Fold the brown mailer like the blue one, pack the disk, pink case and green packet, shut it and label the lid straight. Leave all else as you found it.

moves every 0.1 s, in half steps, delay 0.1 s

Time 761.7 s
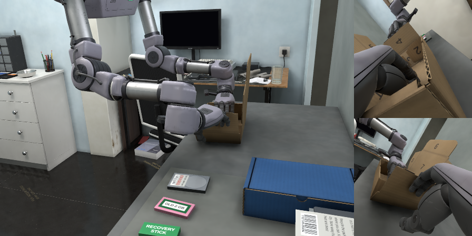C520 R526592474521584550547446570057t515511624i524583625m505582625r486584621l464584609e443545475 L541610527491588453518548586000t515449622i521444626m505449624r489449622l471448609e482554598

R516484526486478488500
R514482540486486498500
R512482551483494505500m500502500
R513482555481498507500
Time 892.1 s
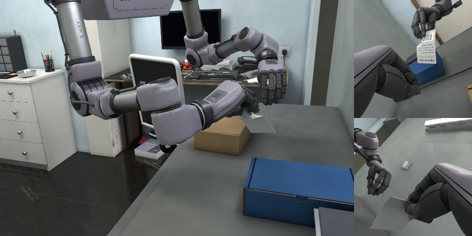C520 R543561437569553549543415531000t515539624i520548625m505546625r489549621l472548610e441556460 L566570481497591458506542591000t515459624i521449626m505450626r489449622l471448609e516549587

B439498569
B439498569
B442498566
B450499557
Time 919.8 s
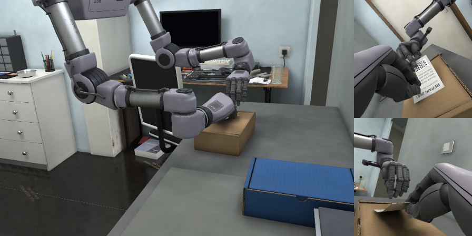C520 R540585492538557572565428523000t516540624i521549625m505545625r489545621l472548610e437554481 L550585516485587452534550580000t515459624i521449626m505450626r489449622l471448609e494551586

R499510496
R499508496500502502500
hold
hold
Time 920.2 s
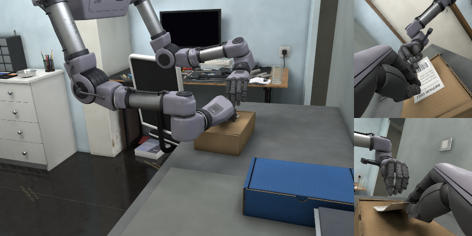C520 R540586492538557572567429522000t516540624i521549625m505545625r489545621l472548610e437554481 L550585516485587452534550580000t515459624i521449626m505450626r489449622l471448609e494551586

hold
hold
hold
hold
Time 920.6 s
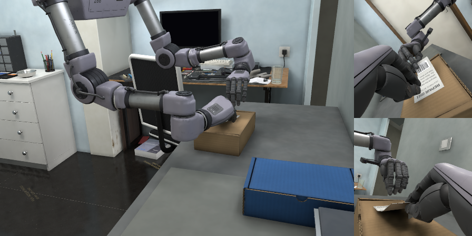C520 R540586492538558572567429522000t516540624i521549625m505545625r489545621l472548610e437554481 L550585516485587452534550580000t515459624i521449626m505450626r489449622l471448609e494551586

hold
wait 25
L488516488
L478532477
L481538481
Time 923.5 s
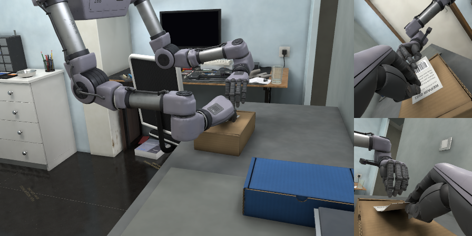C520 R540586492538558572567429522000t516540624i521549625m505545625r489545621l472548610e437554481 L548588514485586452534550579000t515459624i521449626m505450626r489449622l471448609e492552584

L491536491
L496530501
L494528503t501493498i500506498m500502499
L492526501t502483492i499514494m500506496
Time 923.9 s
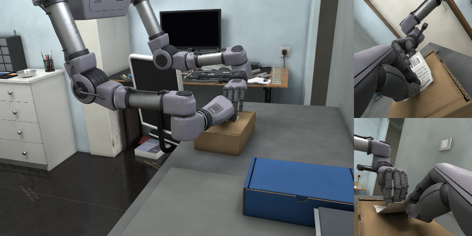C520 R540586492538557572566429522000t516540624i521549625m505545625r489545621l472548610e436554481 L547593513485586452535550579000t515453622i521446627m505449626r489449622l471448609e491552583

L490524500t503476486i498521490m500510494
Lt504478488i498523490m500510495r500504500l501503500
R498502500 Lt503484492i498520492m500508497
Lt503489495i499516494m500506498
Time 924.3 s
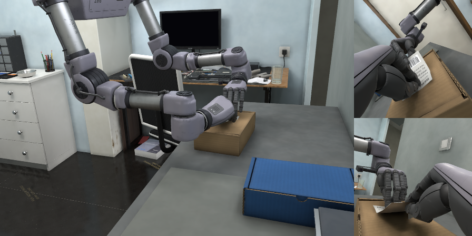C520 R540586492538558572567429522000t516540624i521549625m505545625r489545621l472548610e436554481 L547593513486586451535551579000t515451621i521446627m505449624r489452622l471450610e491552583

Lt502494498i499514495m500505499
L492516501t501500501i499511497m500503500
L491502497t501501501i499510497
L493488493
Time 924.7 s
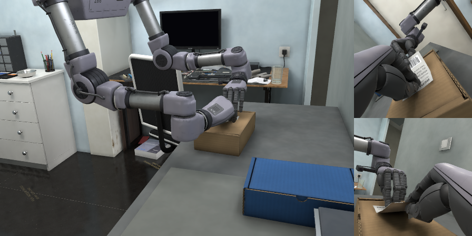C520 R540587492538558572567429522000t516540624i521549625m505545625r489545621l472548610e437554481 L547593512486586452535550579000t514453622i521446627m505449626r489453622l472451609e491553583

L491480483t501500500i499506498m500502499r500496500l499497500
L490478475
R500500502 L489490471t501496499i499506498m500501499
R501500504 L488504476t501494498i499508497m500502498
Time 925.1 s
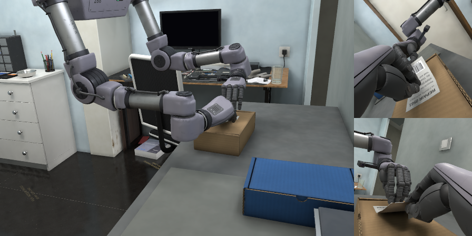C520 R540587492538558572567429522000t516540624i521549625m505545625r489545621l472548610e437554481 L544589508485587452534550580000t515455623i521447626m505450626r489449622l471448609e489553579

R503502506 L491516481t501493498
R503502508 L493522491t501493497m500503498
R503502508 L496526499t501494498m500503499
L494530503t500501500i500504499m500501500
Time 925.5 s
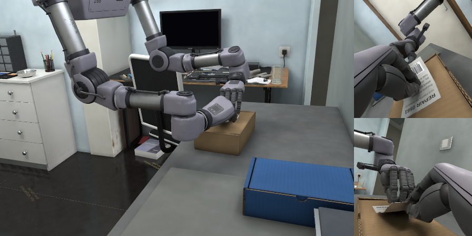C520 R541587492538558572567429522000t515539624i521549625m505545625r489545621l472548610e437554481 L543592505485586452535550579000t515454623i521446626m505450625r489449622l471448609e488553577

L492530503t501491496i499511496m500504499
L490528502t502487495i499514495m500505498
Lt502486494i499514494
Lt502486494i499515494
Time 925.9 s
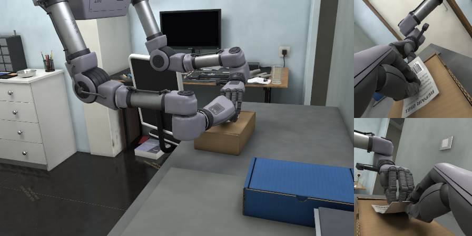C520 R541587492538558572567429522000t515539624i521549625m505545625r489545621l472548610e437554482 L544592506485586451535551579000t515453622i521446627m505449625r489449622l471448609e488553577

Lm500506498
Lt503484492i499516493m500506497
Rt501506498i500495498 Lt503483492i499517493
R497500505t500502499i500499499m500501500 Lt503482491m500507497
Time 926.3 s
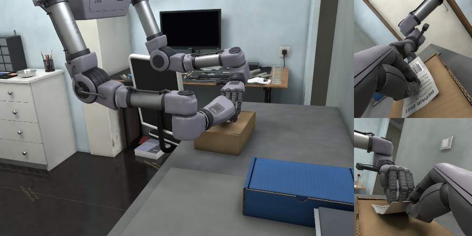C520 R541587493538558572567429522000t515539624i521549625m505545625r489545621l472548610e437554482 L544592505485586451535551578000t515452622i521446627m505450625r489449622l471448609e488553577

Rt500499500i500501500 L490528502t503482491i499518492
Rr500501500l500501500 Lt503481490m500507497
R494500503t500499500m500502501r500502500l500502500 Lt504480490i498519492
Rt500499500i500502501m500503501r500502500 Lt503483491i499518492
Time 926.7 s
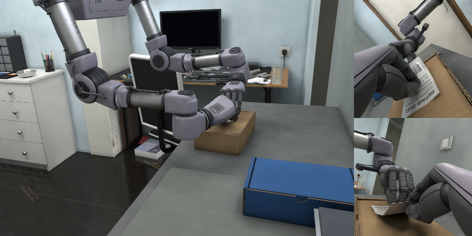C520 R541586493538558572567429522000t515537624i521549625m505545624r489546621l472549609e437554482 L544592505485586450535551578000t515451622i521446627m505450624r489449622l471448609e488553577

Rt500497500i500506501m500505501r500504500l499504500 Lt502492496i499513496m500504499
Rt500492500i501511500m500512502r499507500l498508500 Lt500501499i499508497m500502500
Rt500487500i501513498m500517501r499511500l497512501 Lt500505501i500505499m500500501
Rt500483501i501511498m500522501l497513500 Lt501493497i499510496m500504499
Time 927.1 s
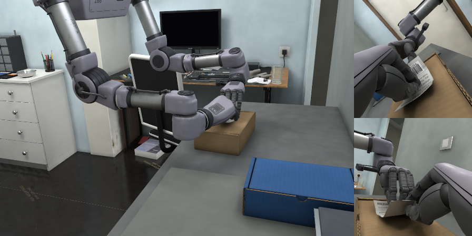C520 R541587493538558572567429522006t516534623i521557625m505553624r489554621l470558610e437554482 L543593505485586451535551579000t515453621i521446626m505449625r489449622l471448609e488553577

Rt500483500i501508500r499509501l498508500 Lt503482491i499516493m500508497
Rt499486500m500504500r499507501 Lt504477488i498520491m500510496
Rt499496500i500501501m500498500
Rt499506501
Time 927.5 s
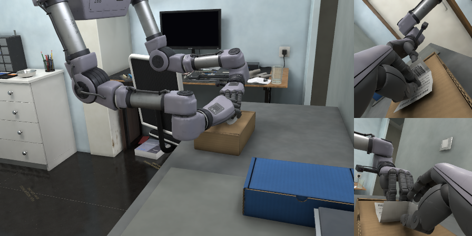C520 R541586493538558572567429522033t515518624i522565625m505566625r488564622l468565610e437554482 L543593505485586451535551579000t514451621i521448626m505448625r489449622l471448609e488553577

Rt500509501m500498500 Lt505477488
R498498500t500508500 Li498519491
Rt500505500
Rt500504500 Lt504482491r500504500l501503500
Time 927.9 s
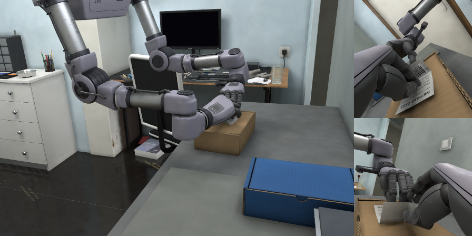C520 R541586493538558572566429522022t515527624i522565625m505564625r488565622l468565610e437554482 L543593505486586451535551579000t514450621i521447626m505448625r489449622l471448609e488553577

R498500500t500502500 Lt504487494i499517493m500509497
Lt503493497i499514495m500507498
R498500498 Lt502498500i499511497m500506499
Lt502501501i499510497m500505499
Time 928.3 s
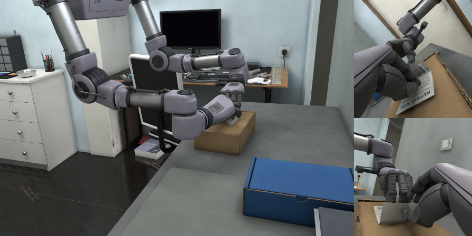C520 R541586493538558572567429522020t515529624i522565625m505564625r488565622l468565610e437554482 L543593505486586451535551579000t514451621i521446627m505448625r489453622l472451609e488553577

R495502497
hold
R496502499
hold
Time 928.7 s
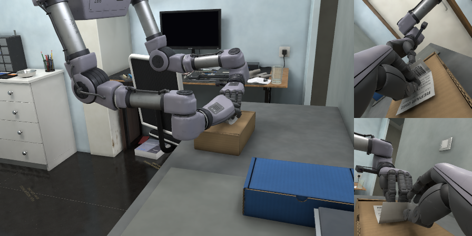C520 R540586492538558572566429522020t515529624i522565625m505564625r488565622l468565610e437554481 L543593505485586451535551579000t514451622i521446627m505448625r489453622l472451609e488553577

hold
hold
hold
hold
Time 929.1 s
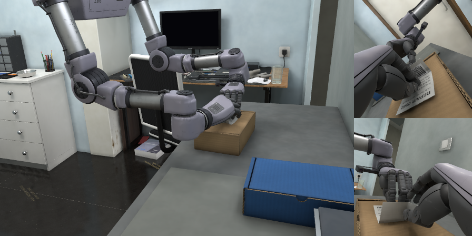C520 R540586492538558572567429522020t515529624i522565625m505564625r488565622l468565610e437554481 L543593505485586451535551579000t514451622i521446627m505448625r489453622l472451609e488553577

R494500501
hold
hold
hold
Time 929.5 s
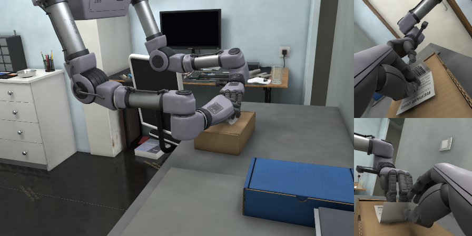C520 R540586492538558572567429522020t515529624i522565625m505564625r488565622l468565610e436555482 L543593505485586451535551579000t514451622i521446627m505448625r489453622l472451609e488553577

R497502496
R495502495
R495500495
R495500495
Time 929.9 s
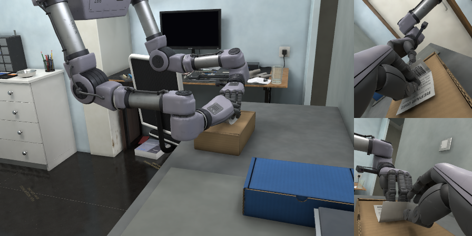C520 R540586491538557572566429522020t515529624i522565625m505564625r488565622l468565610e436555481 L543593505485586451535551579000t514451622i521446627m505448625r489453622l472451609e488553577

R492500489
R489498483
R487496480
R486492474t500498500i500502500m500502500r500502500l500502500
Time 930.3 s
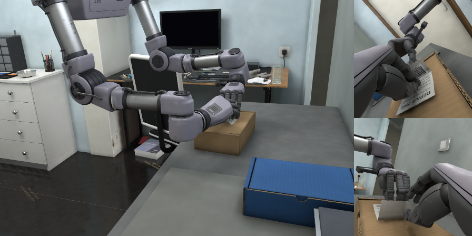C520 R538585488538558572567429522020t515529624i522565625m505564625r488565622l468565610e434555478 L543593505485586451535551579000t514451622i521446627m505448625r489453622l472451609e488553577

R477478459t500494500i501505500m500506500r499506500l499506500
R471462444t500491500i501509500m500509500r499509500l498508500
R465452433t500490500i501509500m500510500r499510500l498509500
R464448429
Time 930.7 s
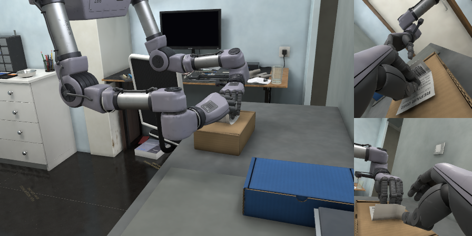C520 R533578477538558572567429522038t515520624i523573625m505574625r487574622l466574610e428555470 L543593505485586451535551579000t514451622i521446627m505448625r489453622l472451609e488553577

R462448429t500497500m500503500r500503500
R466452437i500501500
R477470459
R492490487
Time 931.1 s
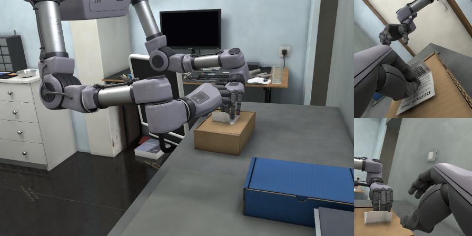C520 R526568464538558572567429522044t515517624i523576625m505576625r487577622l466577610e421552457 L543593505485586451535551579000t514451622i521446627m505448625r489453622l472451609e488553577

hold
hold
L494514503
L496508503
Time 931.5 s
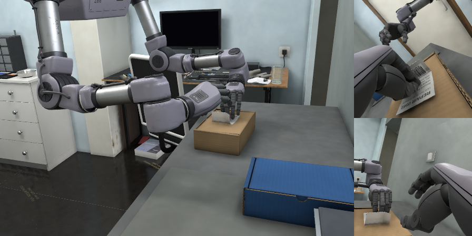C520 R526568464538558572567429522044t515517624i523576625m505576625r487577622l466577610e421552457 L543593505485586451535551579000t514451622i521446627m505448626r489453622l472451609e488553577

L498502500
Rt500498500i500502500m500502500r500502500l500502500 L498496500
Rt500495500i501505500m500505500r500505500l499505500 L500490502t501500500i499507497m500503498r500496500l499497500
Rt500492500i501508500m500508500r499508500l498508500 L502484502
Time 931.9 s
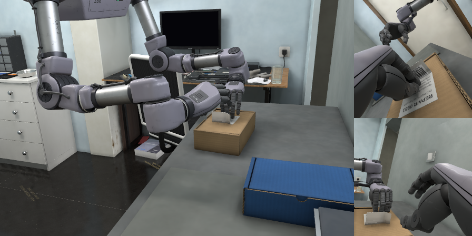C520 R526568464538558572567429522048t515515624i523578625m505579625r486579622l465579610e421552457 L543592505485586452534550579000t514454623i521447626m505450626r489452621l471451609e488553576

Rt500490500i501510500m500510500r499510500l499507500 L502480502t501496498i499507497
Rt500489500i501511500m500511500r499510500l499506499 L500480502t502494498i499509497m500503498
Rt500489500i501511500m500511500r499510500l499507498 L500488502t502493498m500504498
Rt500489500i501510500m500510500r499510500l498510497 Lt502492497i499510496
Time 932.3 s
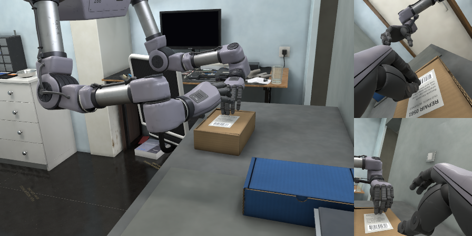C520 R526568464538558572567429522075t515502624i525592626m505592625r485592622l463589609e421552457 L543588505485587452534550580000t515453622i521446626m505449625r489449622l471448609e488553577

Rt500489499i501507500m500510500r499510500l498510496 Lt502491497i499511496
Rt500490499i501507500m500510500r499508500l498509496 Lt501500500i499506498m500502499
Rt500493499m500507500r499507500 Lt500503500i500504498m500501499
Ri500505499m500504500l499504498 Lt500504500i500504498
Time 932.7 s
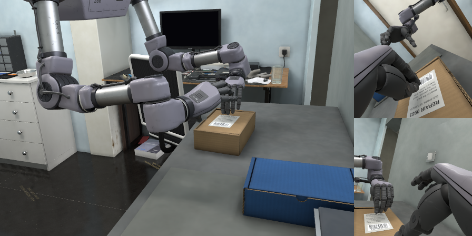C520 R526568464538558572567429522096t515489623i526603625m505605625r484604622l461600604e421552457 L543588505485587452534550580000t515454622i521446626m505449626r489449622l471448609e488553577

R502500500r500503500 Li500504499m500501500
hold
hold
Li500503499
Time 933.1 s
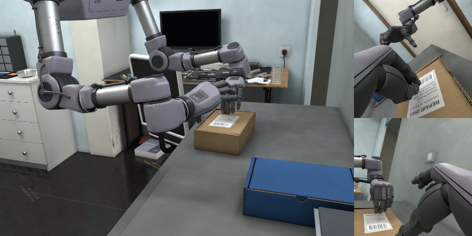C520 R526568464538558572567429522096t515488623i526605625m505606625r484607622l460602603e421552457 L543588505485587452534550580000t515456622i521447626m505450626r489449622l471448609e488553577

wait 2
L476506479i500502499
L455514461t500501500
L453520461m500499500
L470522474
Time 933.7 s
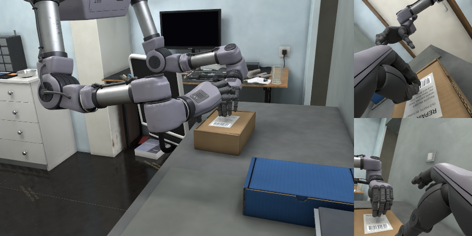C520 R526568464538558572567429522096t515488623i526605624m505606625r484607622l460602603e421552457 L537590500485586452534550579000t515456622i521447626m505450626r489449622l471448609e482554572

L484526490
L490528500
L494522503t500498499i500505498m500502499
Lt500497499i499509497m500504498r500504500l501504500
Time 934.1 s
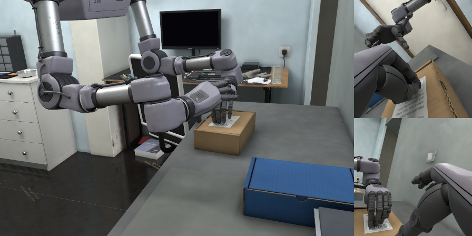C520 R527568464538558572566429522096t515488623i526605624m505606625r484607622l460602603e421552457 L535593498485586451535550579000t515453620i521446626m505448626r489449622l471448609e480554571

R498502498 Lt500501501i499508498m500504499
Li499508498
Lt501500501
Li499509497
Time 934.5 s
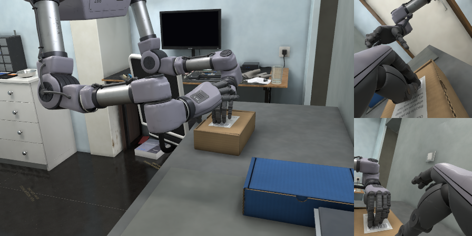C520 R527568464538557572566429522096t515488623i526605624m505606625r484607622l460602603e422552457 L535593498485586451535551579000t514453621i521447627m505448625r489453622l472452609e480554571

L494516501t501501500i499508497
L496500499t501500501i499509497
L501484496
L524482486t501498501i499507497r500496500l499497500
L545488479t501495499l499496500
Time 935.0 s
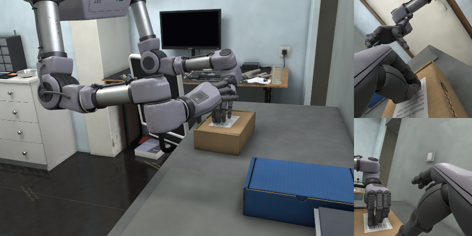C520 R526568464538558572567429522096t515488623i526605624m505606625r484607622l460602603e421552457 L535592497485586452534550580000t514456622i521448626m505450625r489453622l472452609e482554569

L544502483t502494498
L523514492t502493498i499508497m500503498
L506524499t502493498i499509497
L498524502t502492498m500504498
